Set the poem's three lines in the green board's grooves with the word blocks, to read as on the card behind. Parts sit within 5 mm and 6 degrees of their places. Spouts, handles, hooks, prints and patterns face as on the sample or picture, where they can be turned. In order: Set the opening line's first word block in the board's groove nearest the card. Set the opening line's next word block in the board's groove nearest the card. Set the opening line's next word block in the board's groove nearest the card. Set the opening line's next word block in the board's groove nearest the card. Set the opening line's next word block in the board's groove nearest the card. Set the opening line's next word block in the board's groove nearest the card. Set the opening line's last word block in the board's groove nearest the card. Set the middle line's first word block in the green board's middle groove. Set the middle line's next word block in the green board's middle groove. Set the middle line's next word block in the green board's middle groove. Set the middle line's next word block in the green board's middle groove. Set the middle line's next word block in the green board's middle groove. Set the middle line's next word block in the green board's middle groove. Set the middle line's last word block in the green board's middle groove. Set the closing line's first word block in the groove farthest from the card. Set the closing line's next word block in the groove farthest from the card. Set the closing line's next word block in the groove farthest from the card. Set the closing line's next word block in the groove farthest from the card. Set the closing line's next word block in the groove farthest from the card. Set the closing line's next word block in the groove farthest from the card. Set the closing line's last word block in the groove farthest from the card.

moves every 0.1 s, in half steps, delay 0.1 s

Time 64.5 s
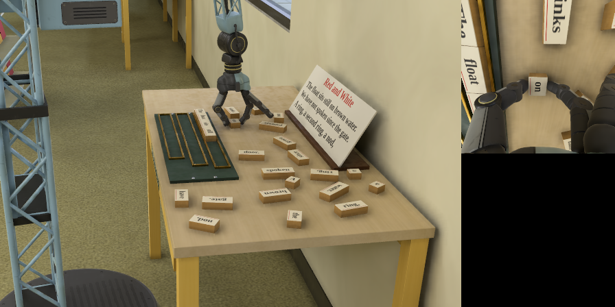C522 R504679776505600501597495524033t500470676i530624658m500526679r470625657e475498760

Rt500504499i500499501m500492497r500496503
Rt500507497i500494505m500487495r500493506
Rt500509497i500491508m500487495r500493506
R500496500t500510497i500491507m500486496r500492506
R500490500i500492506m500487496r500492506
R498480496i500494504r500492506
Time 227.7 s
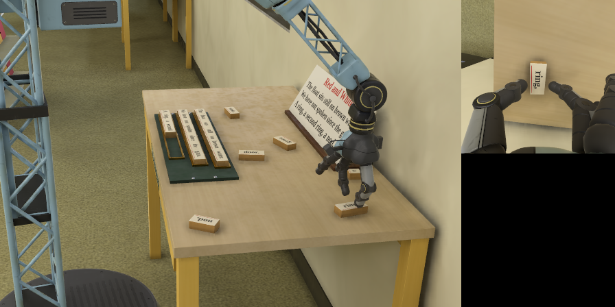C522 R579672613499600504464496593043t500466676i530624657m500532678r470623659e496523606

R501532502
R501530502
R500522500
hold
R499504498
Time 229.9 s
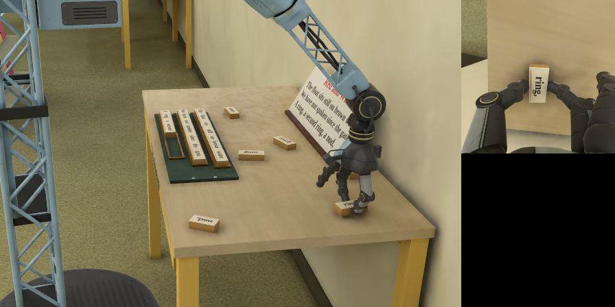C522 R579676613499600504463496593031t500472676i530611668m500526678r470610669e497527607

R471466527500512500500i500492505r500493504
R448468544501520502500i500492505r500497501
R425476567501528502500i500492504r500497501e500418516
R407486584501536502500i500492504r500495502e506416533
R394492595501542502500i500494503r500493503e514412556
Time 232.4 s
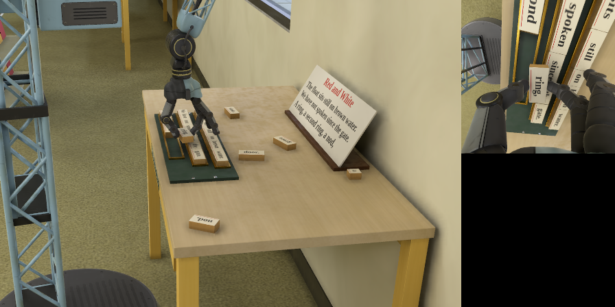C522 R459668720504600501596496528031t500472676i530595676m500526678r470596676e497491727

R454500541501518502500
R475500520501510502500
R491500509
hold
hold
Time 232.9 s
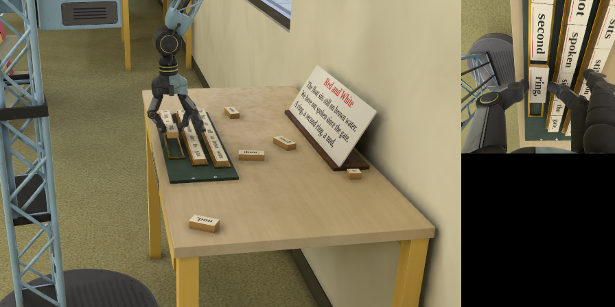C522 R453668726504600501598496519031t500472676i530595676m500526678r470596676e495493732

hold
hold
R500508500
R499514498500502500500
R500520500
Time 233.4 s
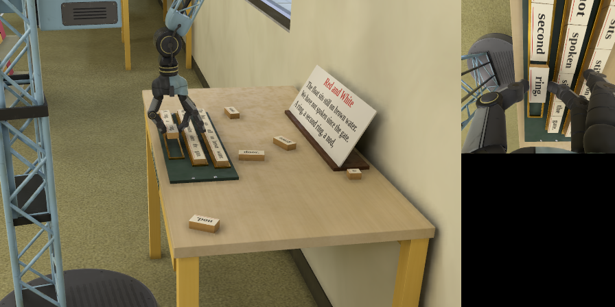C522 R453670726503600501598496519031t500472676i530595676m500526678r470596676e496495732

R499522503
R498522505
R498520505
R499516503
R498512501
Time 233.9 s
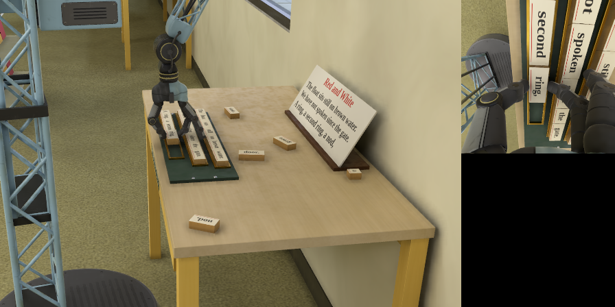C522 R452675727503600501598496518031t500472676i530595676m500526678r470596676e497499733

R501510502
R501508502
R500504500
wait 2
Rt500504499m500493499
Rt500499500m500499500
Rm500501500
Rt500499500
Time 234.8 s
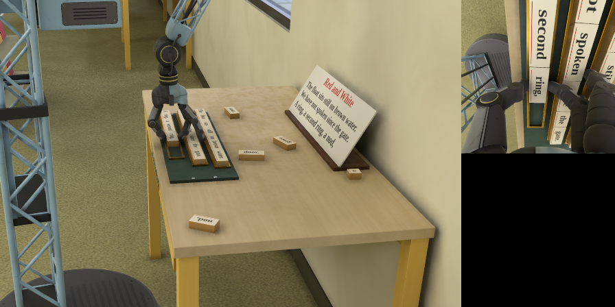C522 R452676727504600501598496518033t500471676i530595676m500527678r470596676e497502733

R500502500t500499500m500501500
Rt500498500
Rt500497500m500502500
Rt500497500m500503500
Rt500498500
Rt500499500m500503500
R500498500t500501500m500503500
R500490500t500501500m500504500
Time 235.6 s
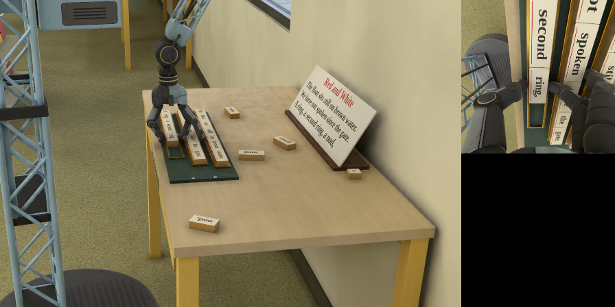C522 R452677727504600501598496518038t500467676i530595676m500529677r470596676e497502733

R502482499
R502472499t500499500i500508496m500501500r500508496
R505468488t500499500i500517491m500499501r500517491
R510468472i500522486r500517490
R521474446500502500500m500498500r500515489
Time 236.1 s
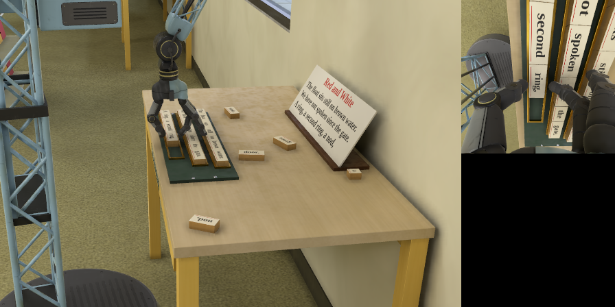C522 R453672726504600501598496518041t500468676i530603673m500532678r470604672e496496732

R534482420500504500500i500513490m500499500r500512491
R546488400500508500500i500509493r500511492
R557494390500510500500
R561496390500514500500
R563496394500518500500i500501499r500502498
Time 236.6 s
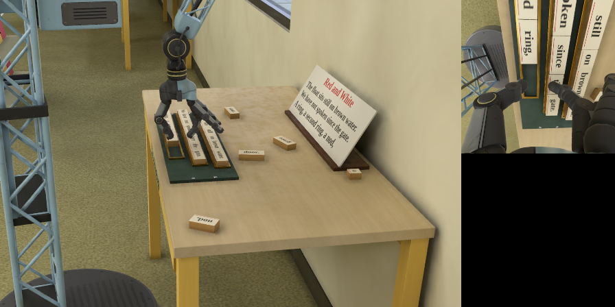C522 R464667703504600501599496513040t500467676i530624658m500531678r470623659e506491703

R567496401500524500500
R571496408500528500500
R574496413500532500500r500503497
R576496421497534499500
R578496429497538499500
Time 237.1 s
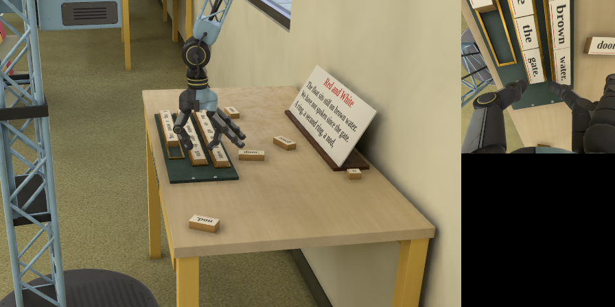C522 R481666679504600500599496489040t500467676i530624657m500531678r470622659e508484673

R580498437500544500500
R584500441500548500500
R587500447499550498500
R590498456499554498500
R591498463499560498500
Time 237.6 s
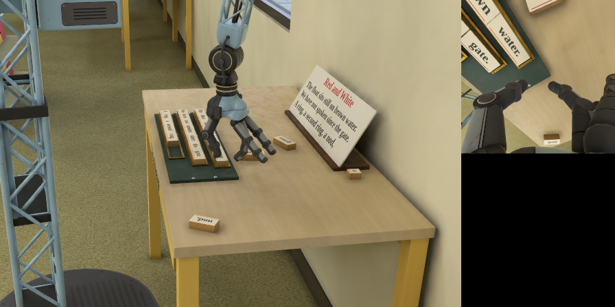C522 R503666663504600498587496450040t500467676i530624657m500531678r470622659e506481660

R596500467500564500500
R598502475500566500500
R601502485497570499500
R603504488497574499500
R606506495497580499500
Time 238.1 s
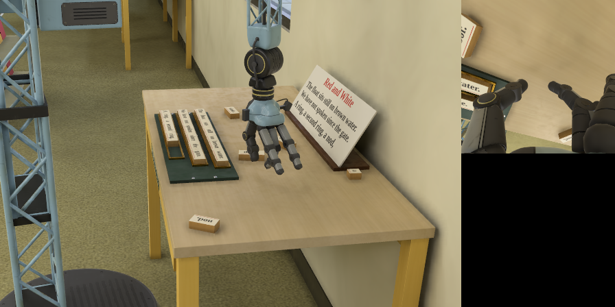C522 R527666656501600496543496410040t500467676i530624657m500531678r470622659e508484671

R609508500499584498500
R608508510499582498500
R601508514497578499500
R594508515497576499500
R589508518497574499500e501578583
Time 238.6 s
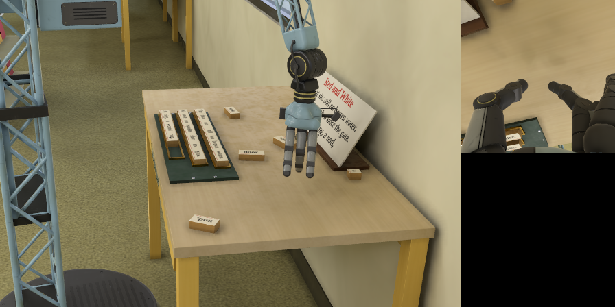C522 R554668657498600496473496404040t500467676i530624657m500531678r470622659e510500698

R585508518499572498500e500580568
R582508522499570498500e500576550
R581508525499570498500
R580506527499570498500
R579506525499570498500e498584526
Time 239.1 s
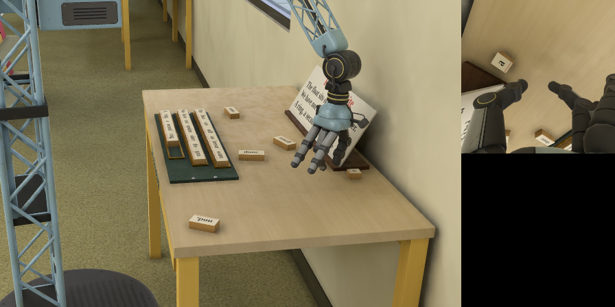C522 R576670663496600497421495439040t500467676i530624657m500531678r470622659e510520710

R576506527499568498500
R565506529499560498500
R544502515501542497500
R523502506502522499500
hold
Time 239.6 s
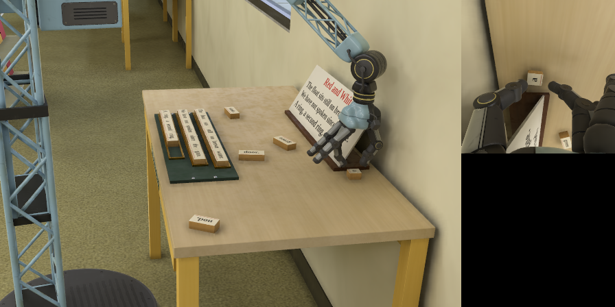C522 R591671669495600499401495484040t500467676i530624657m500531678r470622659e511534710

R503500501
hold
hold
hold
Re503488489
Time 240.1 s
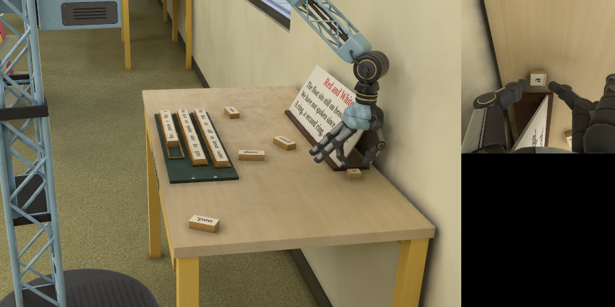C522 R592671669495600500401495486040t500467676i530624657m500531678r470622659e511534710

Re507472476
Re511466465
Re511462458
hold
R499500503
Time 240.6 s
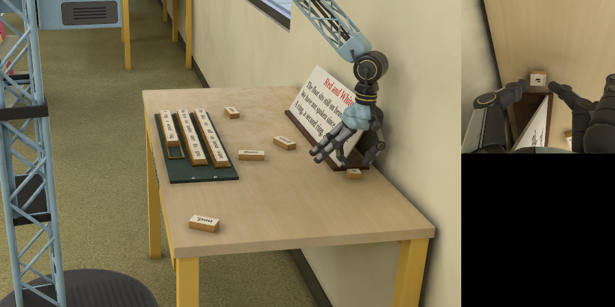C522 R592671669495600500401495486040t500467676i530624657m500531678r470622659e512529704

Re512460442
Re512456434
Re513452427
R499498498
hold
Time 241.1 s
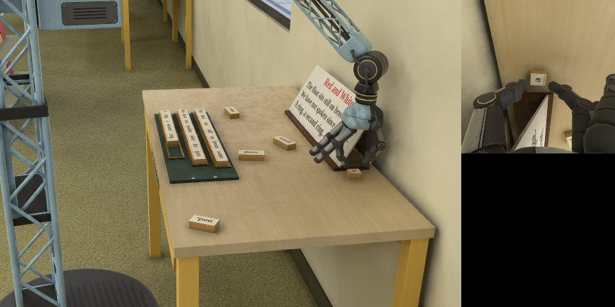C522 R592671669495600500401495486040t500467676i530624657m500531678r470622659e512529704

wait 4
R500500500
hold
hold
R500508500499502498500t500498500m500502500
R499518498499504498500t500497500m500504500
R497530499t500497500
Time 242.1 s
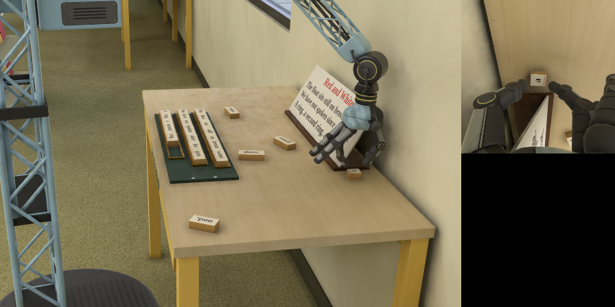C522 R592673669495600499401495487043t500466676i530624657m500532678r470622659e512530704

R499532498m500502500
R500528500
R500518500
R500508500
R500502500499502498500
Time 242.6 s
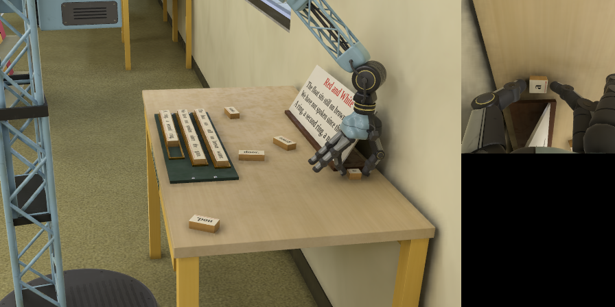C522 R592678669495600499401495487047t500464676i530624657m500534678r470622659e512535703

hold
hold
R498500501
hold
Rt500504500m500496500r500503498
Rt500506500m500494500
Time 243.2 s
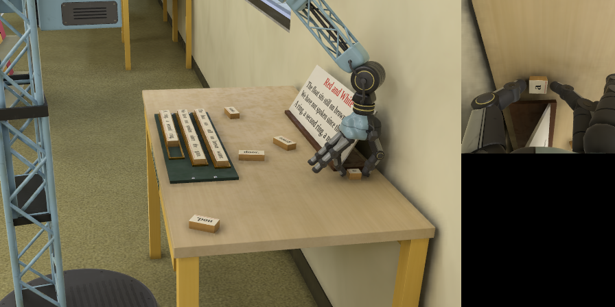C522 R592678669496600499401496488046t500465676i530624657m500533678r470623659e512535703

hold
Rt500506500m500494500
Rt500505500m500494500
Rt500505500m500494500
Rt500503499i500499501m500495498r500499501
Rt500506498i500494505m500490497r500494505
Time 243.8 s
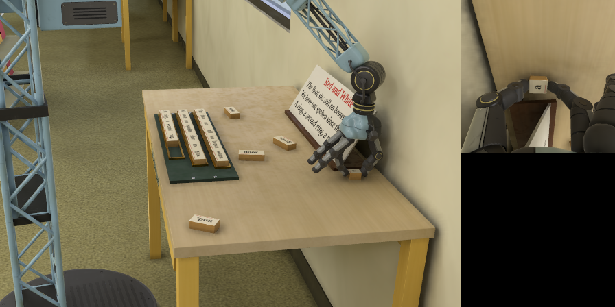C522 R592678669496600499401496488032t500471677i530624657m500527679r470624657e512535703

Rt500509497i500493506m500486495r500493506
Ri500492506r500492506
R500496500t500510497i500492506m500485495r500492506
R500490500i500492506r500492506
R496480500i500492505r500492505
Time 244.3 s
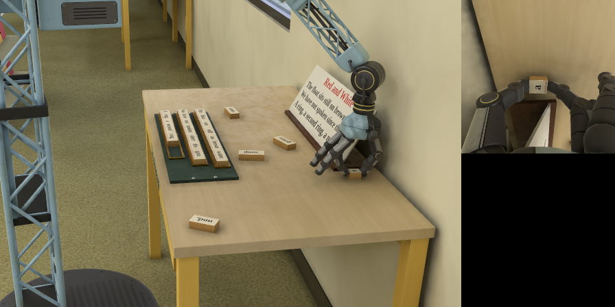C522 R592678669496600499401496488031t500472676i530613666m500526678r470613666e512534704

R489472501i500492505r500492505
R469468505i500492505r500492505
R442470511501498502500i500492505r500492505
R412474518i500492504r500492504
R383482524i500494503r500493503
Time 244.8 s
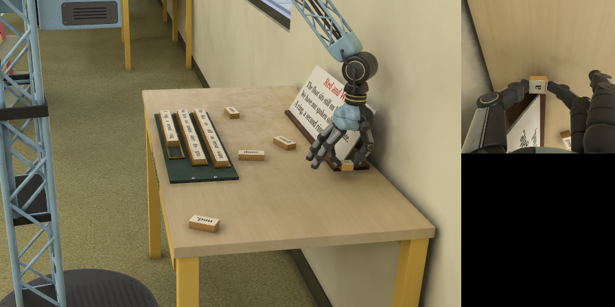C522 R581671671496600500401496487031t500472676i530600674m500526678r470601674e511520709

R365490527500498500500i500495502r500494502
R356494532e476418531
R352494534499498503500
R353496538
R353496540499498503500
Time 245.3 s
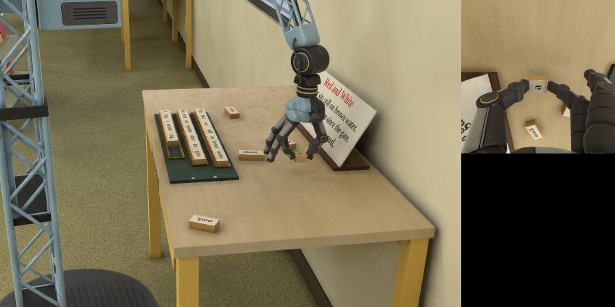C522 R545669679497600499401497486031t500472676i530596676m500526678r470595676e505498715

R353496540501498502500
R374496536502498504500
R417496524
R456500515
R472502511501498502500
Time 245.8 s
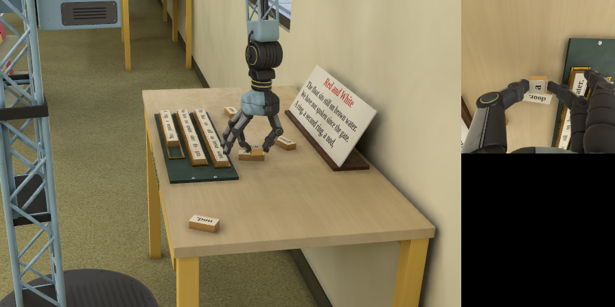C522 R519668687496600499401496485031t500472676i530596676m500526678r470595676e504486705

R471502509e503494480
R471500509e503494480
R468500508
R469500510
R465500507501500502500
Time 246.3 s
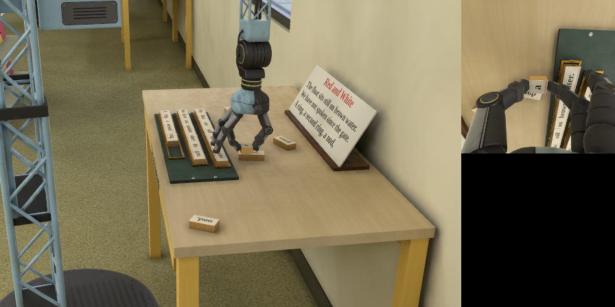C522 R511668690496600499401496484031t500472676i530596676m500526678r470595676e506484695

R464500510
R454500516e513508384
R445498520e509514402
R438498524e506516435
R436498525e506520447
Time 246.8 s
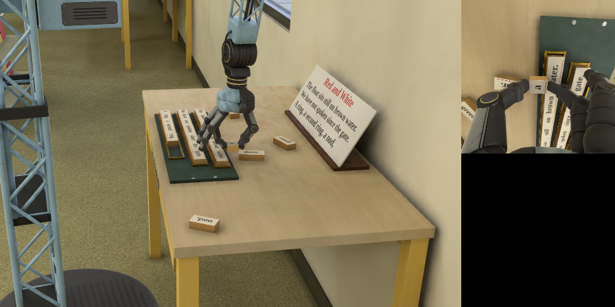C522 R499668694495600500401495484031t500472676i530596676m500526678r470595676e508486671

R417500531500498500500e509534445
R388502542e514552445
R367502553503498501500e517570459
R366500558503498501500e518576483
R381500553e518574504
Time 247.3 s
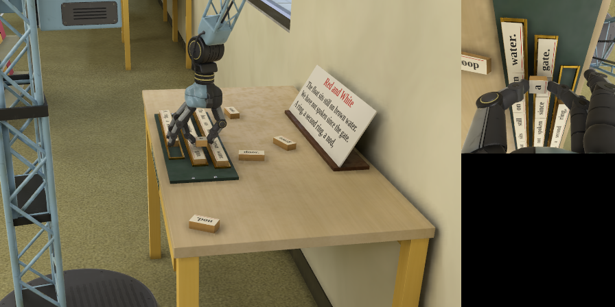C522 R471668705496600500402496482031t500472676i530596676m500526678r470595676e512499661

R403502543e515570515
R435502530500498500500e511550517
R464500517e506528511
R485500506
hold
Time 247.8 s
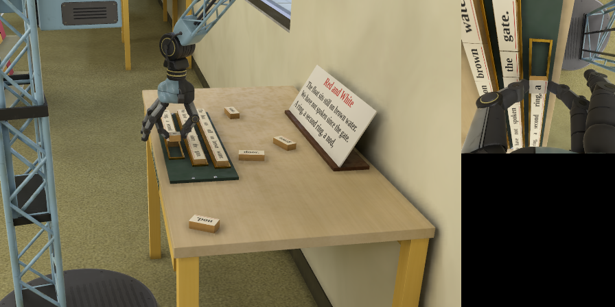C522 R456668712496600500402496481031t500472676i530596676m500526678r470595676e514510664

R498500501
hold
hold
R501504497498500501500
R499510494496500500500
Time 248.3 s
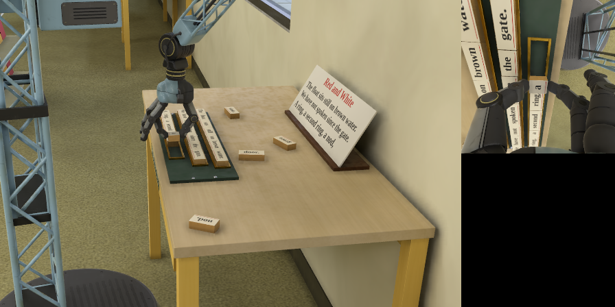C522 R456669712496600500402496481031t500472676i530596676m500526678r470595676e514510664

R500516496495500498500
R500520500
R501522502
R500520504
R498518505
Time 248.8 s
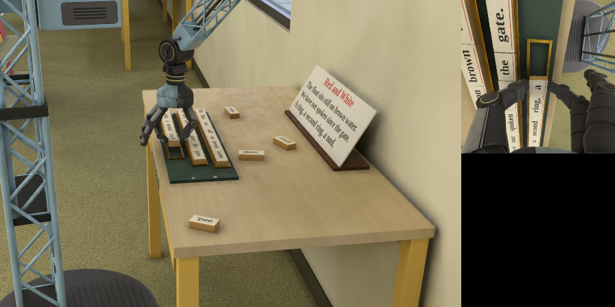C522 R456674712496600497402496481031t500472676i530596676m500526678r470595676e515516667

R499514503
R498512501
R500508500
R500506500
hold
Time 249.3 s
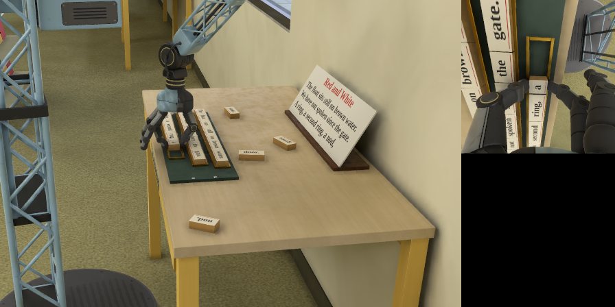C522 R455676712496600497402496481031t500472676i530596676m500526678r470595676e516519667

hold
Rt500507498i500499500m500490497
Rt500502499i500499500m500497499
Rt500499500i500501500m500501500
Ri500501500
Rt500499500
Rt500499500m500501500
Rt500497500i500503498m500503500r500504498
Rt500497500
Rt500497500
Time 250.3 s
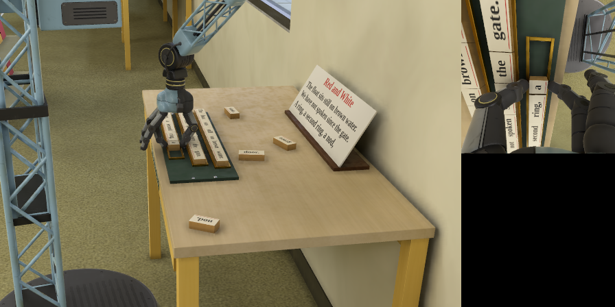C522 R455676712496600497402496481038t500469676i530598675m500530678r470597674e516519667

Rt500497500
Rt500497500i500501500
R500494500
R500486500t500496501
R502474499
